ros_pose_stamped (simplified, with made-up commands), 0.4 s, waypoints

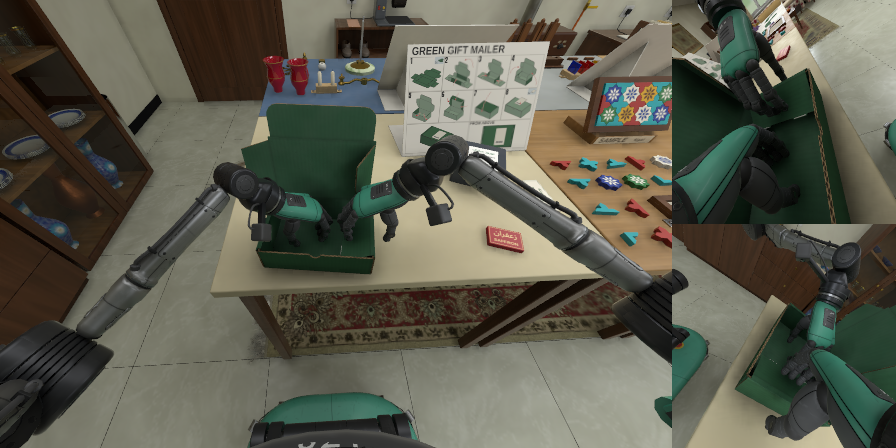R 448 -92 861, -1 -4 -100, 17 98 -4, 63, tips 15 9 125, 21 87 125, 4 88 125, -12 85 121, -27 86 109. L 477 38 817, 1 0 -100, -30 95 0, 42, tips 15 -18 124, 21 -74 125, 4 -76 125, -12 -76 122, -27 -78 109. Base. Head -3 43. Camera 136 -4 1283, 63 -4 -77, -5 -100 1
right_pose: {position: {x: 0.4482, y: -0.0916, z: 0.8607}, orientation: {x: -0.084, y: -0.996, z: 0.020, w: 0.001}}
right_gripper: {position: 0.0632}
right_thumb: {thumb_x: 0.0148, thumb_y: 0.0094, thumb_z: 0.1245}
right_index: {index_x: 0.0210, index_y: 0.0868, index_z: 0.1255}
right_middle: {middle_x: 0.0038, middle_y: 0.0884, middle_z: 0.1251}
right_ring: {ring_x: -0.0125, ring_y: 0.0846, ring_z: 0.1213}
right_little: {little_x: -0.0271, little_y: 0.0861, little_z: 0.1091}
left_pose: {position: {x: 0.4771, y: 0.0375, z: 0.8173}, orientation: {x: -0.150, y: 0.989, z: -0.002, w: 0.004}}
left_gripper: {position: 0.0421}
left_thumb: {thumb_x: 0.0153, thumb_y: -0.0180, thumb_z: 0.1241}
left_index: {index_x: 0.0211, index_y: -0.0739, index_z: 0.1253}
left_middle: {middle_x: 0.0039, middle_y: -0.0763, middle_z: 0.1252}
left_ring: {ring_x: -0.0124, ring_y: -0.0759, ring_z: 0.1217}
left_little: {little_x: -0.0270, little_y: -0.0780, little_z: 0.1088}
base: {forward: 0.0000, left: 0.0000, turn_left: 0.000}
head: {pan: -0.052, tilt: 0.752}

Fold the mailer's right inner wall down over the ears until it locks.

right_pose: {position: {x: 0.4520, y: -0.0863, z: 0.8455}, orientation: {x: -0.067, y: -0.995, z: 0.073, w: 0.006}}
right_gripper: {position: 0.0523}
right_thumb: {thumb_x: 0.0148, thumb_y: 0.0169, thumb_z: 0.1243}
right_index: {index_x: 0.0210, index_y: 0.0820, index_z: 0.1253}
right_middle: {middle_x: 0.0042, middle_y: 0.0860, middle_z: 0.1251}
right_ring: {ring_x: -0.0124, ring_y: 0.0818, ring_z: 0.1213}
right_little: {little_x: -0.0272, little_y: 0.0831, little_z: 0.1091}
left_pose: {position: {x: 0.4769, y: 0.0378, z: 0.8041}, orientation: {x: -0.150, y: 0.989, z: 0.004, w: 0.001}}
left_gripper: {position: 0.0423}
left_thumb: {thumb_x: 0.0142, thumb_y: -0.0220, thumb_z: 0.1243}
left_index: {index_x: 0.0214, index_y: -0.0812, index_z: 0.1263}
left_middle: {middle_x: 0.0037, middle_y: -0.0773, middle_z: 0.1259}
left_ring: {ring_x: -0.0124, ring_y: -0.0762, ring_z: 0.1217}
left_little: {little_x: -0.0271, little_y: -0.0778, little_z: 0.1088}
base: {forward: 0.0001, left: -0.0001, turn_left: -0.001}
head: {pan: -0.049, tilt: 0.753}
